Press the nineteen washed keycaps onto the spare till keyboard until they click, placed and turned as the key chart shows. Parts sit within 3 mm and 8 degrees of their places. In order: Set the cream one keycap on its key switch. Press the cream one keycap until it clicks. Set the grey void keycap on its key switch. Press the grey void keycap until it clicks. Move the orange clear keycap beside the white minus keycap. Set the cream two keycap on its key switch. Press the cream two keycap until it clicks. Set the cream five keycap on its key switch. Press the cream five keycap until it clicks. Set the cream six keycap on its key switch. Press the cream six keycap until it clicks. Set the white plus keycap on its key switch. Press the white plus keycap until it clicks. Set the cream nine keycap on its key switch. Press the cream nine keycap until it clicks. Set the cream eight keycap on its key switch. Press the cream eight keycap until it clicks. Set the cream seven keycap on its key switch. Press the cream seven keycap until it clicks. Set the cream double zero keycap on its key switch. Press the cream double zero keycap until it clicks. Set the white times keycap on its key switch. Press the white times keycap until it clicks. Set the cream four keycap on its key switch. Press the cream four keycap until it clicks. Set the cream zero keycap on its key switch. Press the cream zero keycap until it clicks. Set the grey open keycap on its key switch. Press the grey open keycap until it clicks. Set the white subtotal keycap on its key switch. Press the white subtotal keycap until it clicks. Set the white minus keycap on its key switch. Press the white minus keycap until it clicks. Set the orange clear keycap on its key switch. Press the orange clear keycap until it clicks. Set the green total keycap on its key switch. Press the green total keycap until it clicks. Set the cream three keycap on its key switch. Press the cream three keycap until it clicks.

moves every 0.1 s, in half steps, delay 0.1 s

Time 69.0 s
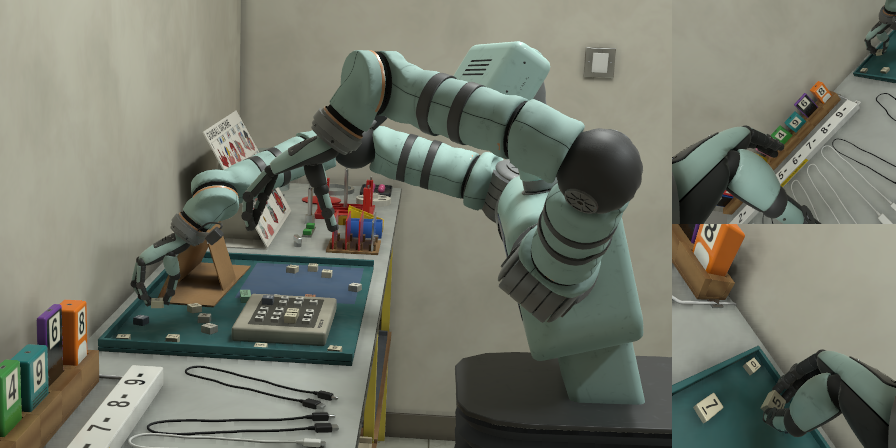C513 R430642704500600500400500494017t513524604i518552606m503553605e512579747 L489581586500600500600500492081t513510603i518411604m503410605e575555547

R590496519501590498500
R594496519500596500500
R597498519501596498500
R599498520502598497500
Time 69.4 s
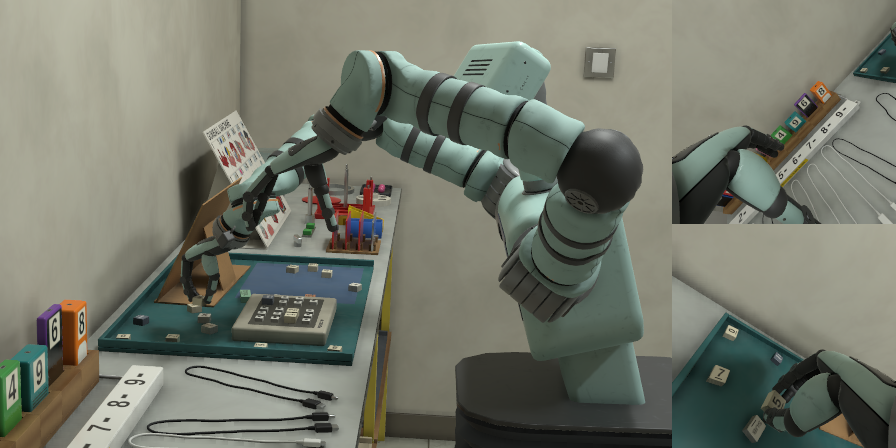C513 R449642708499600499418500557017t513524604i518552606m503553605e516566745 L489581586500600500600500492081t513510603i518411604m503410605e575555547

R596498520501598498500
R596498520501596498500
R593500518502592497500
R576502515502576497500
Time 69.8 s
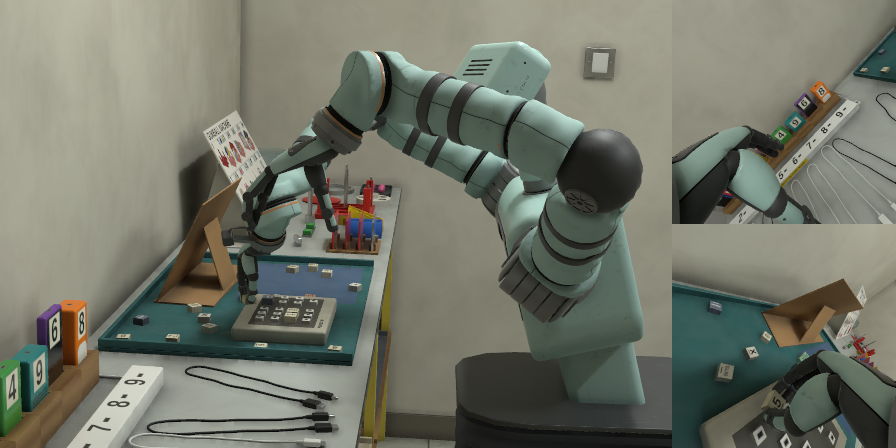C513 R469641712499600499476500597017t513524604i518552606m503553605e517561740 L489581586500600500600500492081t513510603i518411604m503410605e574555547

R556504512500556496500
R533508507499532497500
R513510501
R504506500501502498500
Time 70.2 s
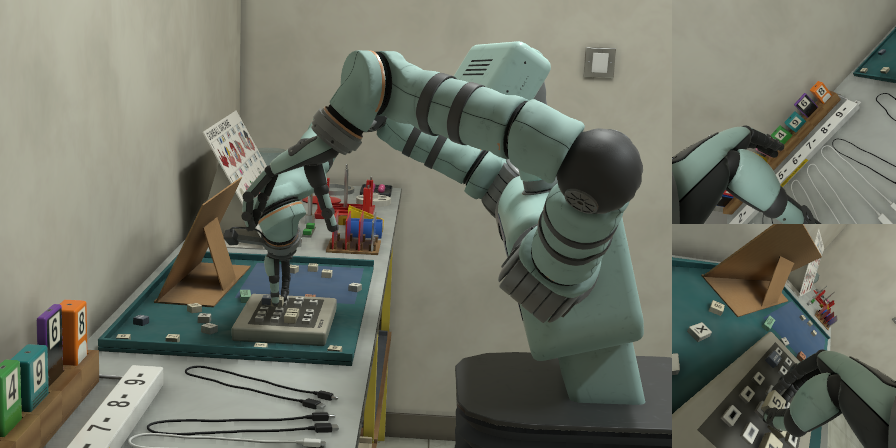C513 R479643714500600500511500599017t513524604i518552606m503553605e516562740 L489581586500600500600500492081t513510603i518411604m503410605e574555547

hold
hold
hold
R501502503
R501506503
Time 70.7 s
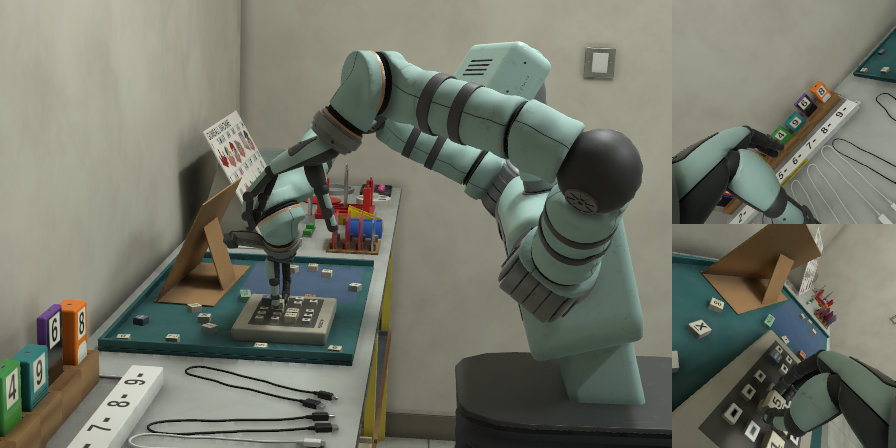C513 R479644714500600501511499599017t513524604i518552606m503553605e516562740 L489581586500600500600500492081t513510603i518411604m503410605e574555547

R501506503499502502500
R502506501
R502508501
R503508502
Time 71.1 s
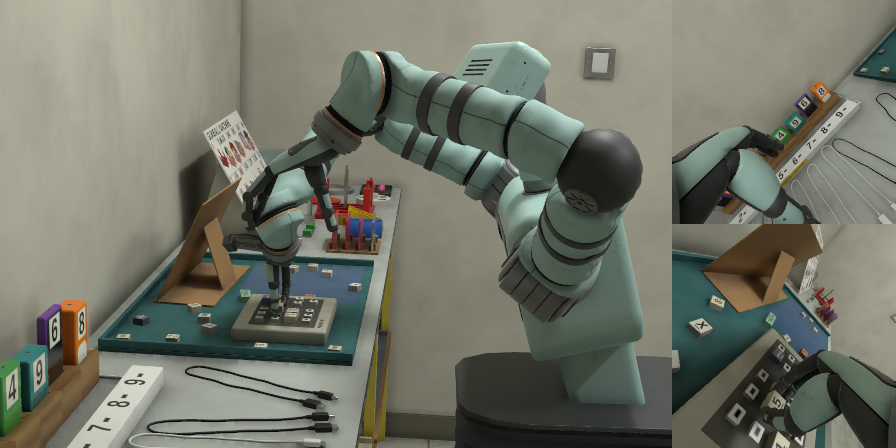C513 R479646714500600500512500599017t513524604i518552606m503553605e515564740 L489581586500600500600500492081t513510603i518411604m503410605e574555547

hold
hold
hold
R502498501501500498500t501506499i500496499m500498499
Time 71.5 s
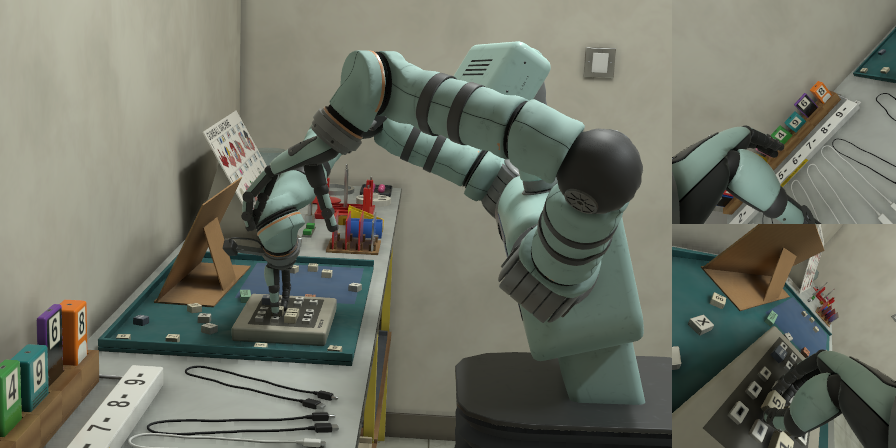C513 R479647714500600500512500599017t513524604i518552606m503553605e515564740 L489581586500600500600500492081t513510603i518411604m503410605e574555547

Rt499500500i500499500m500499500
R502496501503500499500t500499500i500501500m500501500
Rt500499500i500502500m500502500
Rt500498500i500503500m500503500
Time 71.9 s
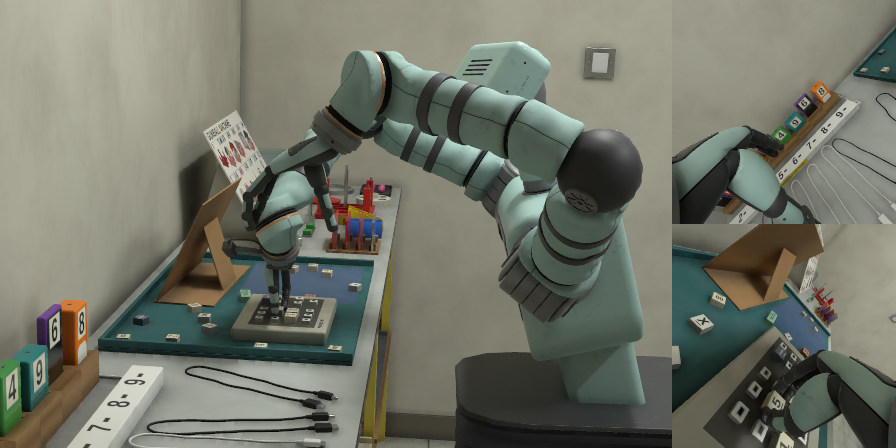C513 R479647714501600502512498599019t512522605i518553606m503554606e515564739 L489581586500600500600500492081t513510603i518411604m503410605e574555547

R502494501502500501500t500498500i500503500m500503500
R502484501504500500500t500496500i500506500m500505500
R502478504508500498500t500498500i500504500
R505482515510500499500
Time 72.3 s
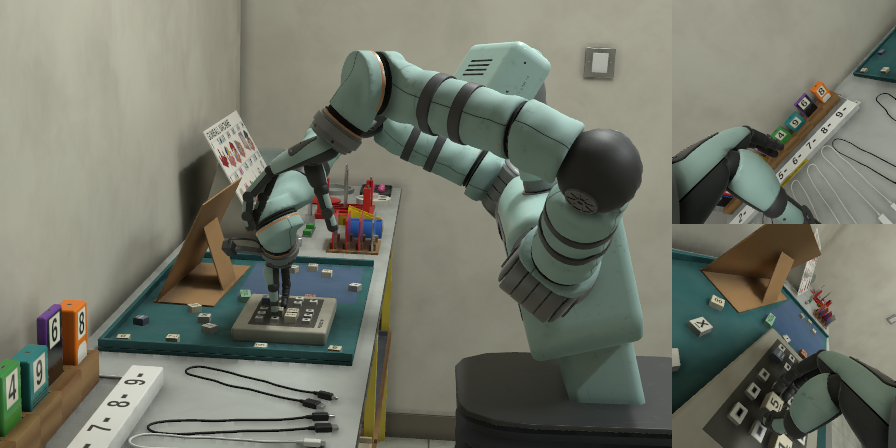C513 R479646714500600504512496599025t512520605i518557606m503558606e515564738 L489581586500600500600500492081t513510603i518411604m503410605e574555547

R507490526510500499500
R506498525507500500500m501500500
R503506514
R502514504
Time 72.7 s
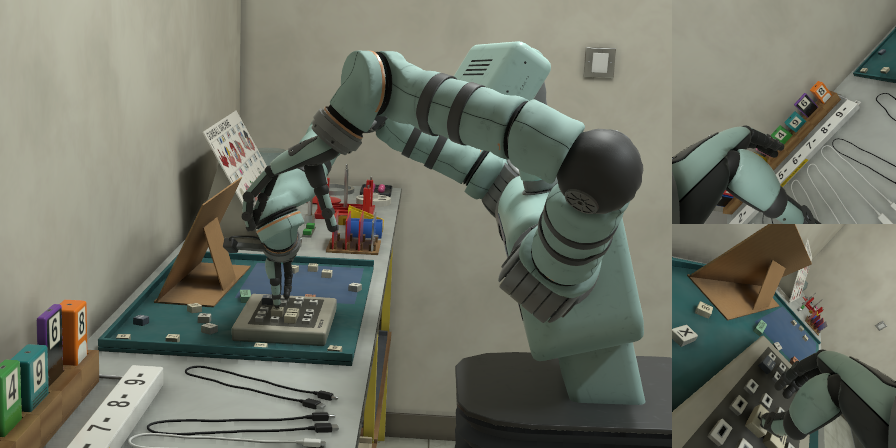C513 R480644718501599510512489599029t512519605i518559606m503560606e516562737 L489581586500600500600500492081t513510603i518411604m503410605e574555547

R502520501
R502520504
hold
hold
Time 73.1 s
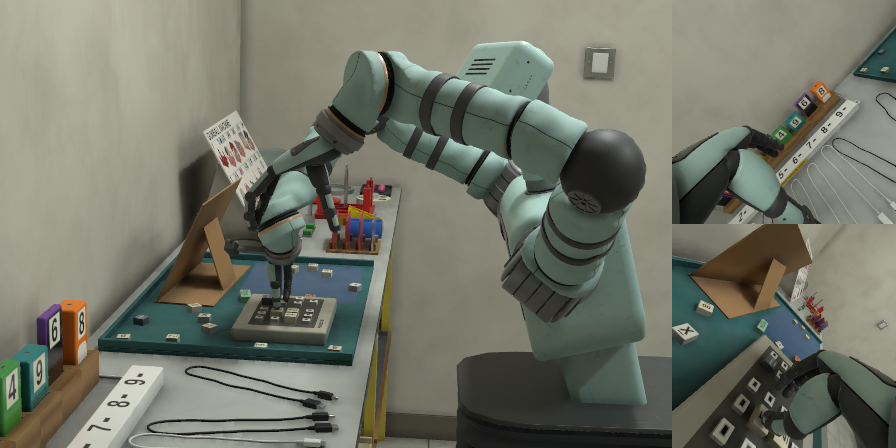C513 R480645718500600510512490599026t513521604i518559606m504560606e515563738 L490581586500600500600500492081t513510603i518411604m503410605e574555547

R501516506t500497501
R501514506t500496501i500501499m500501499
R501498506t501495501
R502480504m500501500
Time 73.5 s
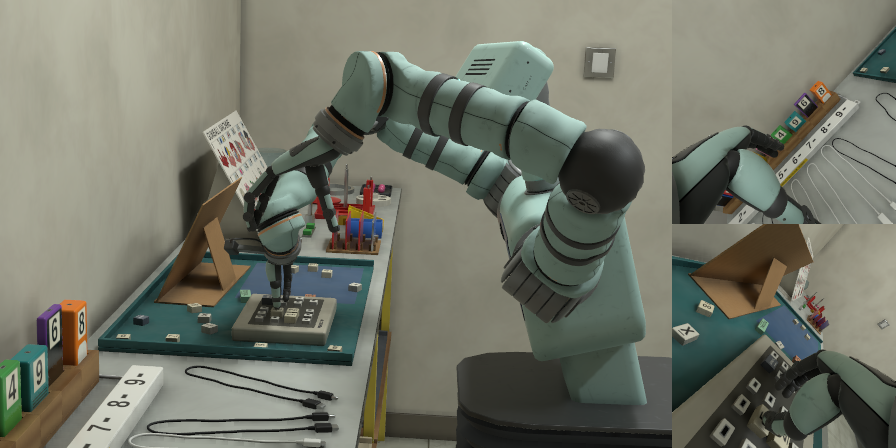C513 R480645718500600509512491599027t512520604i518559606m504560605e515563738 L490581586500600500600500492081t513510603i518411604m503410605e574555547

R502476497501506498500t501496501
R502480485500518500500t500499500
R499488464499542502500t500501500
R494496446496564502500
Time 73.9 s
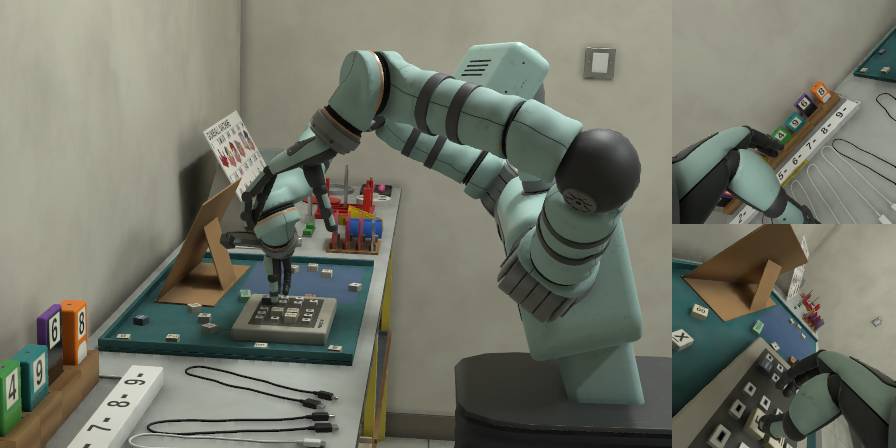C513 R479642717502600510518490598033t513516605i518560605m504561605e516561736 L489581586500600500600500492081t513510603i518411604m503410605e574555547

R489500434493578503500t500502500
R489500427492586505500
R491498424494590506500
R492498426494588506500
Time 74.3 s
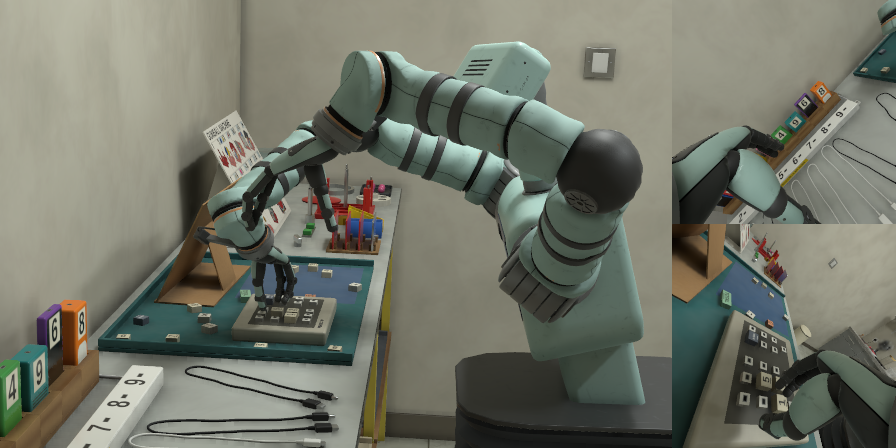C513 R477642702503600504568494573031t513517605i518560605m504561605e511570726 L489581586500600500600500492081t513510603i518411604m503410605e574555547

R493498436496578507500
R495504447497564505500
R498522470498540503500
R500540488499518502500
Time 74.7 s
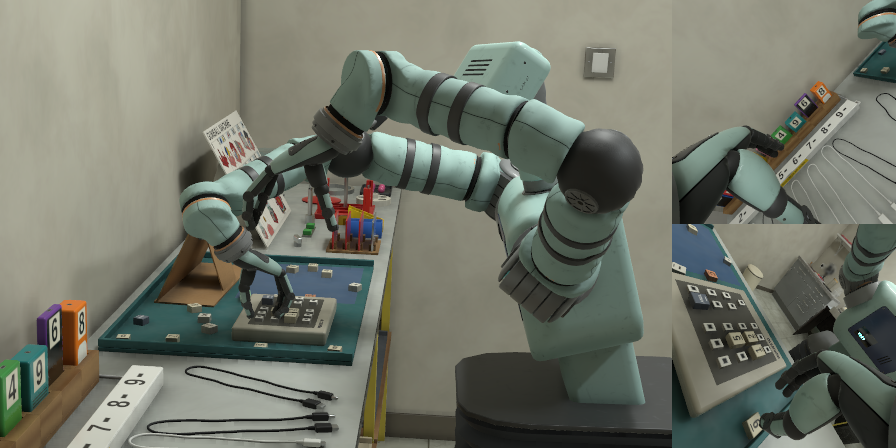C513 R475642687501600501597499523031t513518605i518560605m504561605e508580721 L489581586500600500600500492081t513510603i518411604m503410605e575555547

R504538498
R503528502
R503514502
R503502502
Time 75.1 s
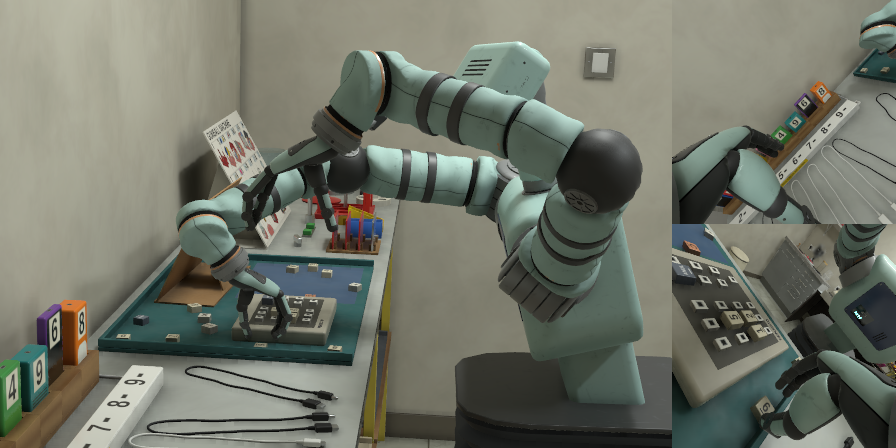C513 R474650686501600500599499515031t513518605i518560605m504561605e507586720 L489581586500600500600500492081t513510603i518411604m503410605e575555547

hold
hold
R502506504
R500512504499500502500
R500514504
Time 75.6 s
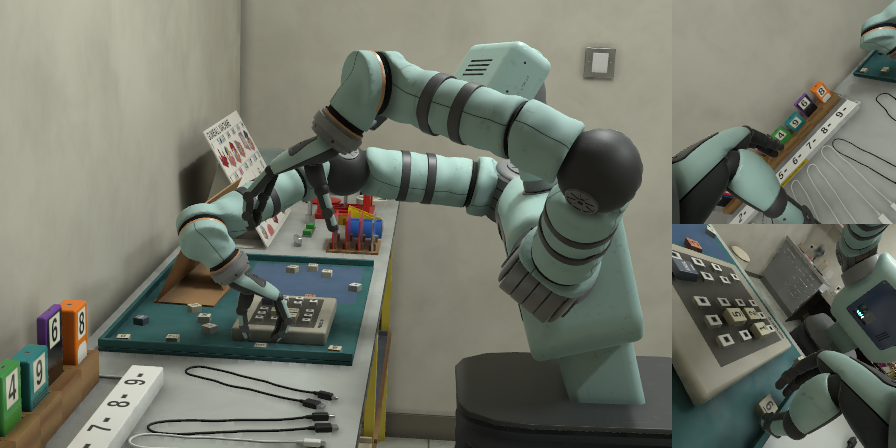C513 R474651686500600500599499515031t513518605i518560605m504561605e507587720 L489581586500600500600500492081t513510603i518411604m503410605e575555547

R503512502
R503506502
R503500502
hold
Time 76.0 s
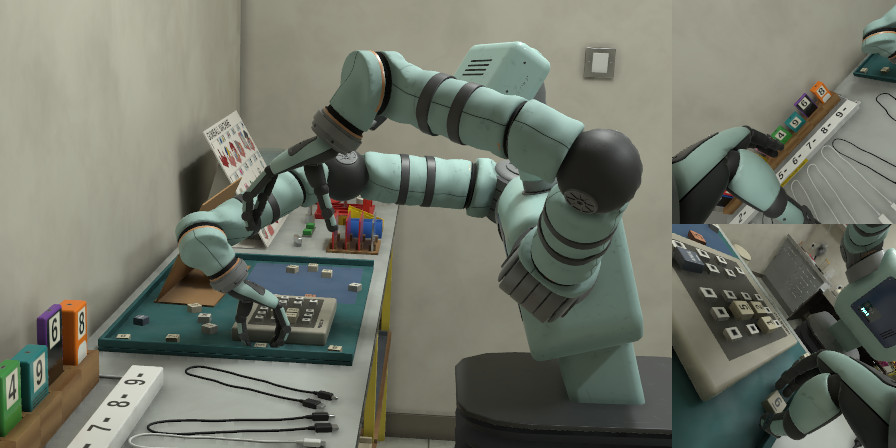C513 R474654686500600500599500515031t513518605i518560605m504561605e507589720 L489581586500600500600500492081t513510603i518411604m503410605e575555547

hold
R503498502t500504500i500498501m500497500
Rt500506500i500493501m500495500
Ri500496500m500495500
R505498503t499505500i500493500m500495500
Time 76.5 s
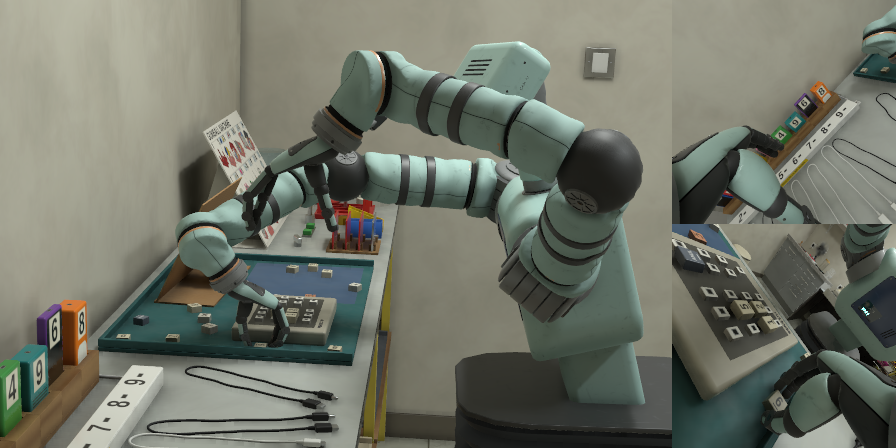C513 R474654686500600500599500515023t513522605i518557606m504558605e507589720 L489581586500600500600500492081t513510603i518411604m503410605e575555547

Rt499505500m500495500
R503498502t500503499i499496499m500499499
Rt501507498i499494498m500499499
Rt501511496i499492497m500498498
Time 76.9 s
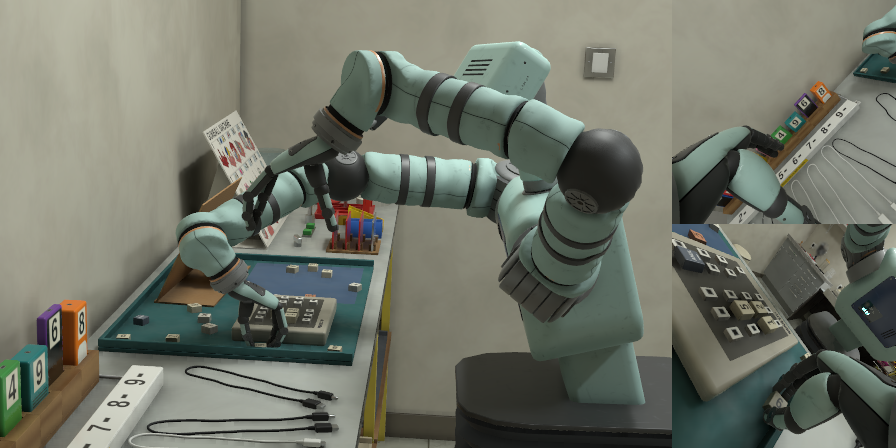C513 R474655686500600500599500515018t512524605i518554606m504554605e507589721 L489581586500600500600500492081t513510603i518411604m503410605e575555547

R503494502m500498499
R504480500t501511497i500492498m500497499
R504464500
R505444503500498500500
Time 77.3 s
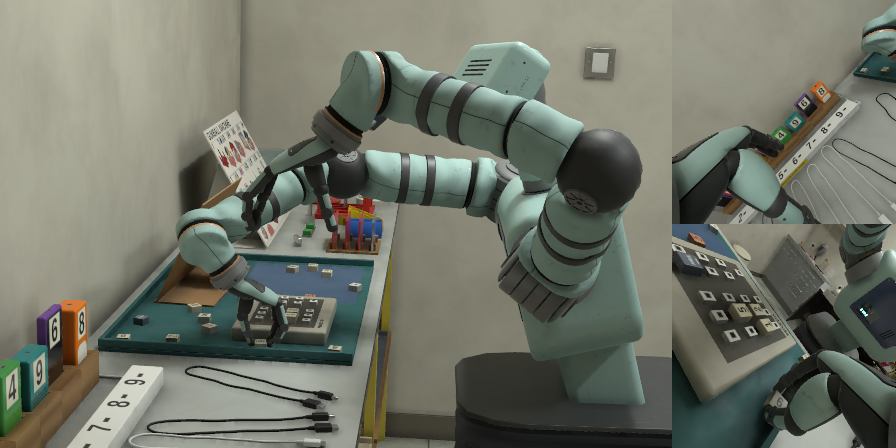C513 R474652686500600500599500515016t513525604i518554606m504554605e507588721 L489581586500600500600500492081t513510603i518411604m503410605e575555547

R506432506500490500500i499491497
R505452515500468500500
R507480523500446500500
R509494531501426498500
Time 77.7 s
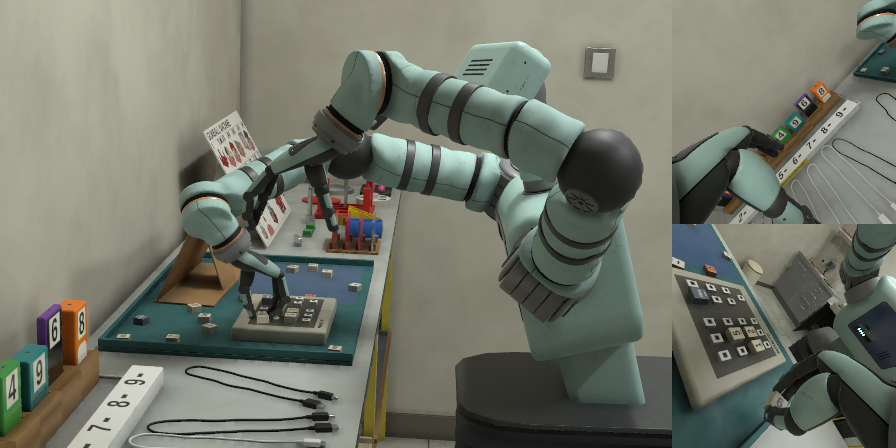C513 R474642688499600500595501532016t512525604i518553605m504554605e508579720 L489581586500600500600500492081t513510603i518411604m503410605e575555547

R509498539501412498500
R509498539500408500500
R509496539500408500500
R509496539502408501500
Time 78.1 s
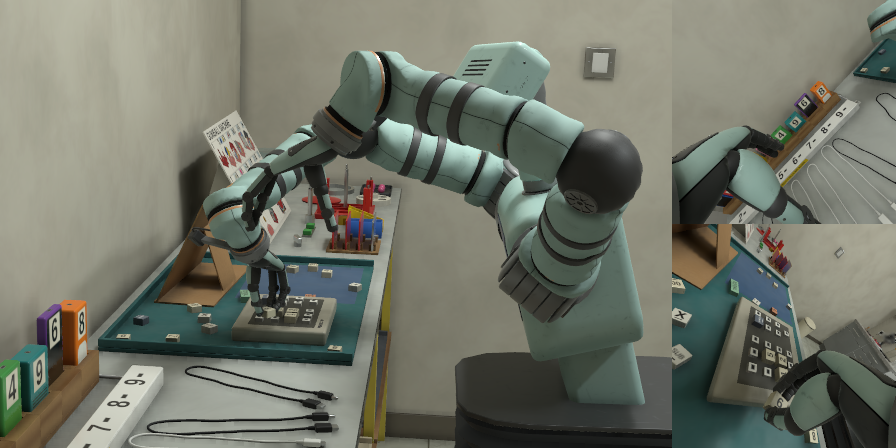C513 R475642695500600500556500583016t512525604i517553605m504554605e511571722 L489581586500600500600500492081t513510603i518411604m503410605e575555547

R509496539500406500500
R509496539500406500500
R509498539500408500500
R509498539500408500500
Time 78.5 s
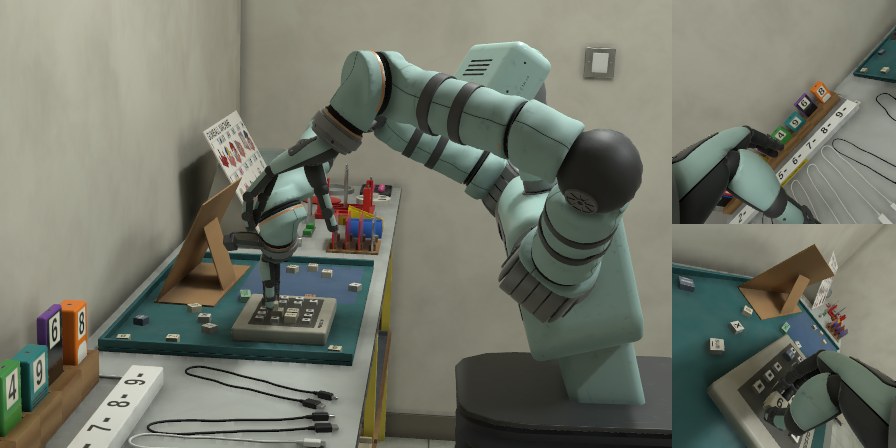C513 R477642704500600500487500599016t512525604i517553605m504554605e515561731 L489581586500600500600500492081t513510603i518411604m503410605e574555547

R509496539500408500500
R509496539500408500500
R509498539500408500500
R509498539500408500500
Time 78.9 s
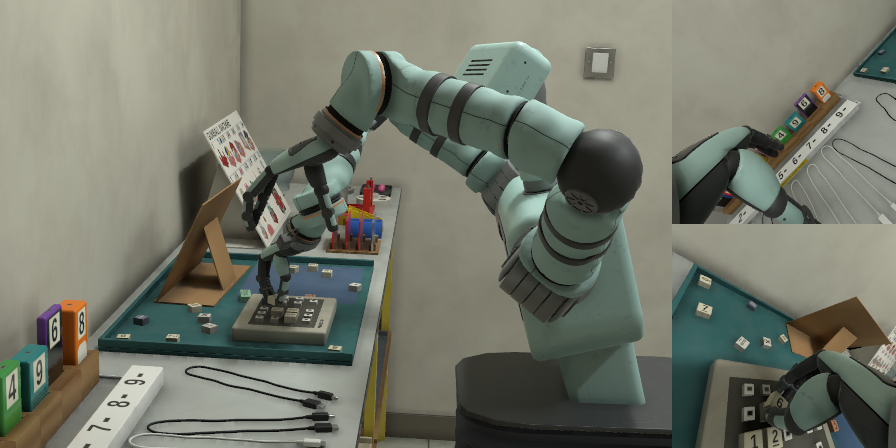C513 R478641712500600500425500567016t512525604i517553605m504554605e523555748 L489581586500600500600500492081t513510603i518411604m503410605e574555547

R508498536498412499500
R507500530498430499500t503511497i500492498
R505502522499450502500
R504506512499472502500
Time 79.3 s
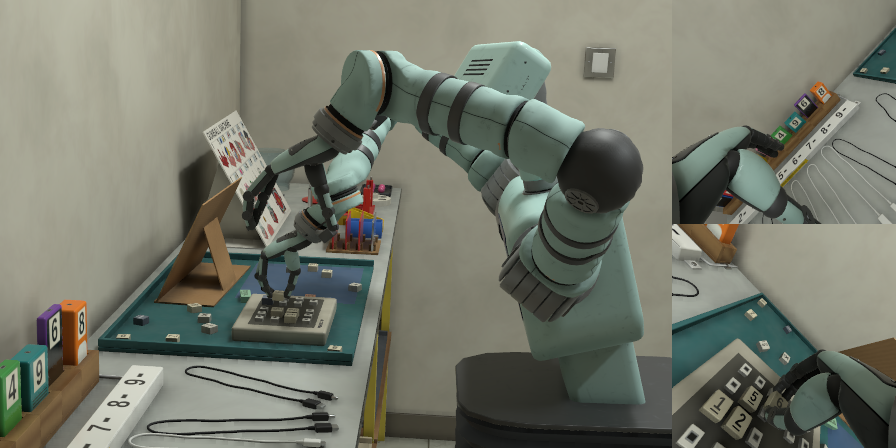C513 R479642719500600500401500513016t513525604i518553605m504554605e534556768 L489581586500600500600500492081t513510603i518411604m503410605e574555547

R502508504500490500500
R502506501
hold
hold
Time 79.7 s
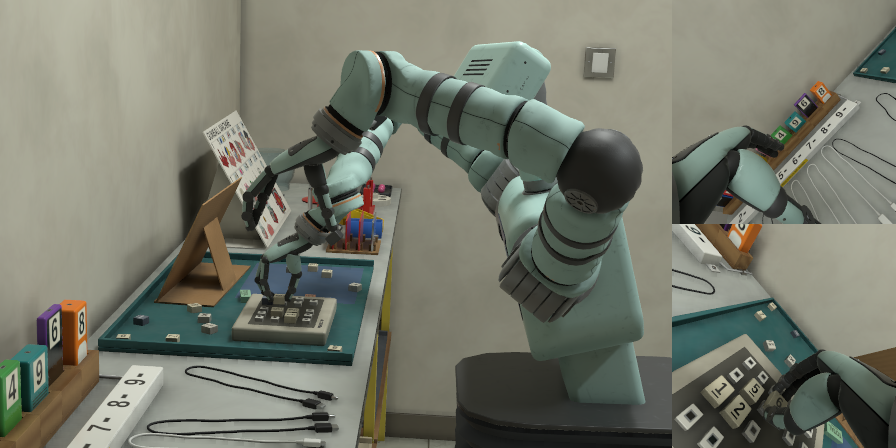C513 R480644720500600500400500505016t513525604i518553606m504554604e536559772 L489581586500600500600500492081t513510603i518411604m503410605e574555547

R502496501
hold
hold
hold
R500498500
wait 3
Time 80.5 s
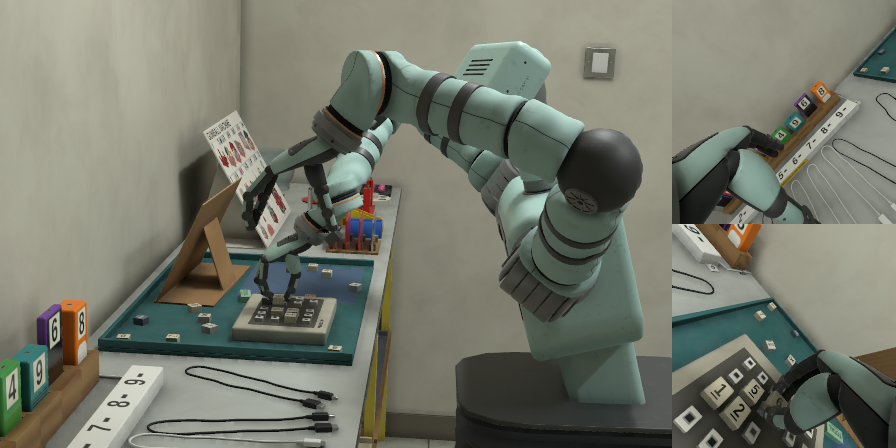C513 R479644720500600500400500505016t513525604i518553606m504554604e536559772 L489581586500600500600500492081t513510603i518411604m503410605e574555547

R503504499
R504512500
R504514500
R502510501
